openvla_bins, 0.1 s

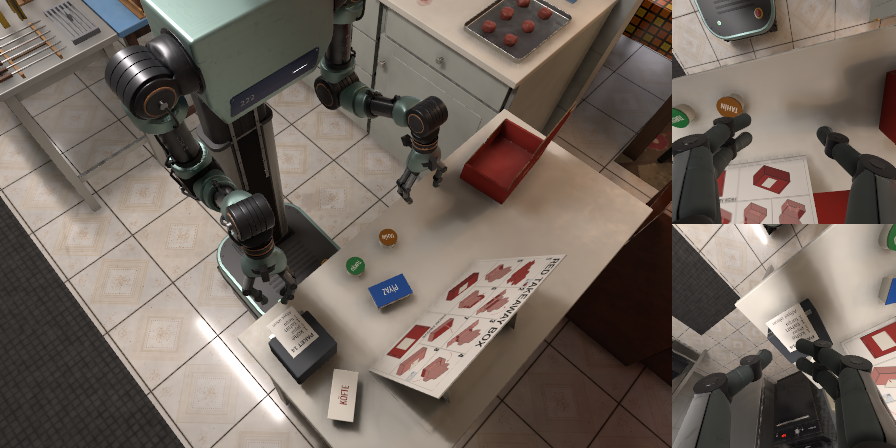R -135 157 1050, 9 73 68, 98 -20 8, 25, tips 0 -22 146, 12 21 147, -12 21 147. L 222 -89 1257, 9 64 77, 88 -41 24, 72, tips 0 45 146, 12 -44 147, -12 -44 147. Base. Camera 2024, 1 -49 -87

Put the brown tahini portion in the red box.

128 128 128 128 128 128 51 128 128 128 128 128 128 128 128 128 128 128 128 128 128 128 147 128 128 128 128 128 128 128 128 128 128 113 125
